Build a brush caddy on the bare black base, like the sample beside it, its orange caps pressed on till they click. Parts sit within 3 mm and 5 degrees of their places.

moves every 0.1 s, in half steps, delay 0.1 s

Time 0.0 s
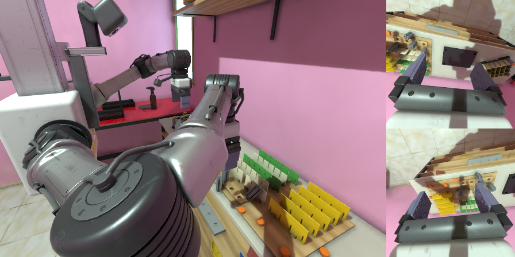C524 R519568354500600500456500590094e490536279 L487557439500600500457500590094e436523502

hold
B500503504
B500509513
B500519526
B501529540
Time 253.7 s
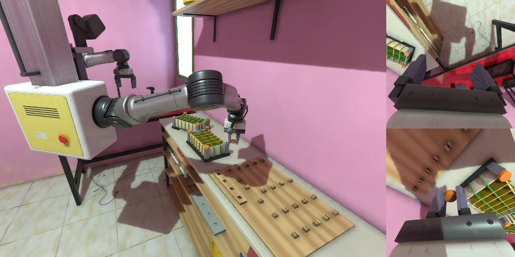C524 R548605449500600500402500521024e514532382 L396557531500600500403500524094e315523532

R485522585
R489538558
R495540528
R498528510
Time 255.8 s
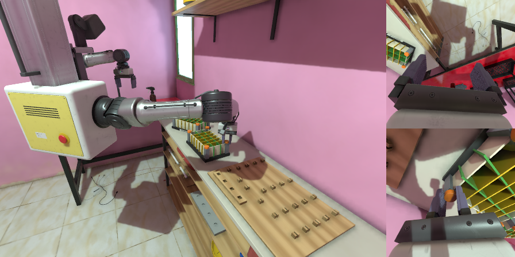C524 R545618466500600500402500522024e521544392 L396556531500600500403500524094e315523532

R493514497
R491518496499500504500
R491522496
R489526496
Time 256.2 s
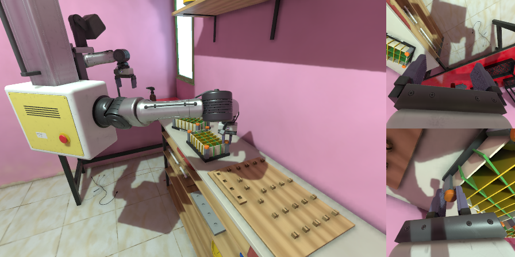C524 R545618466499600501403499523024e521544392 L396556531500600500403500524094e315523532

R487528495497498503500
hold
R487528495
R487528495499500504500
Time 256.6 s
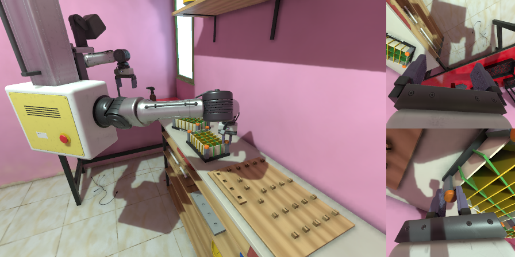C524 R545618466499600500403499522024e521545392 L396557531500600500403500524094e315523532

hold
hold
R483532493
R481536493496500505500
hold
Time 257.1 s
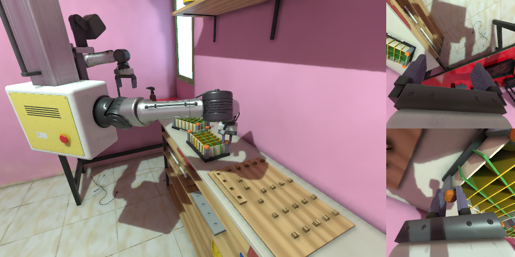C524 R545618466499600500403499523024e521544392 L396556531500600500403500524094e315523532

R481536493
hold
hold
R487526495499500504500
R491516496499500502500
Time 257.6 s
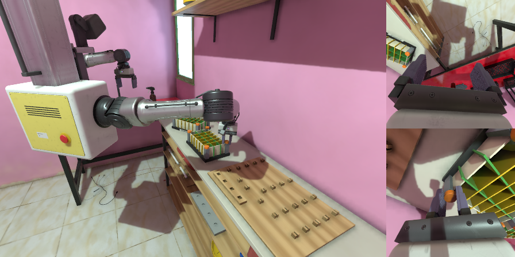C524 R545618466499600500403499523024e521545392 L397556531500600500403500524094e315523532

R494506498500500500500
R500498500501500498513
R502496501
hold
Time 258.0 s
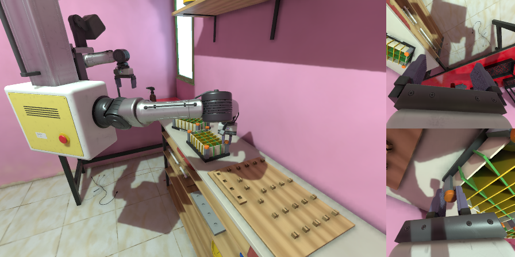C524 R545618466500600500403500523025e521544392 L396557531500600500403500524094e315523532

hold
R500498500
R500482500
R500462500
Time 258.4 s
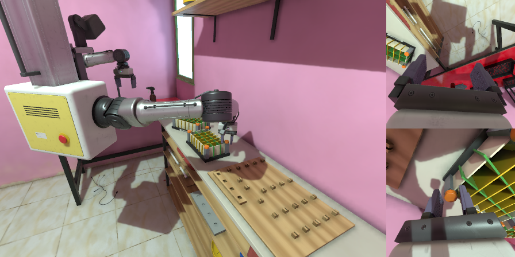C524 R545618466500600500403500523037e521544392 L396556531500600500403500524094e315523532

R498434499
R491416496500498500523
R469416485
R443430475500500500500
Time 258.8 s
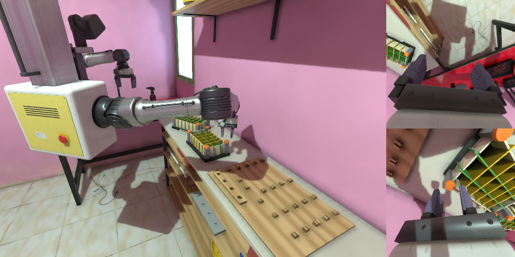C524 R544606465500600500403500523037e519540390 L396556531500600500403500524094e315523532

R420446468
R413458465
R421470466
R436476472
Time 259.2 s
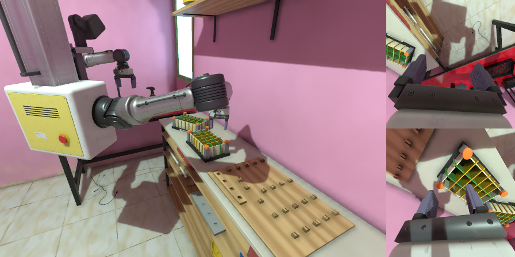C524 R530593459501600500403501523060e513529381 L396556531500600500403500524094e315523532

R455484482
R474492490
R487496495
hold
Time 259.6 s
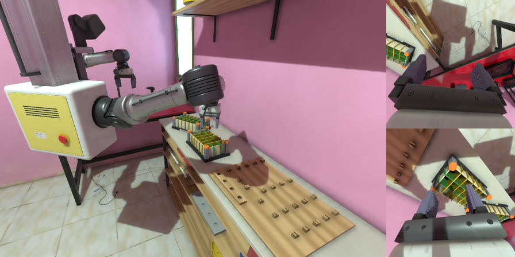C524 R520589455500600500403500523060e508524376 L396556531500600500403500524094e315523532

hold
hold
R519506507500500500482
R538512518
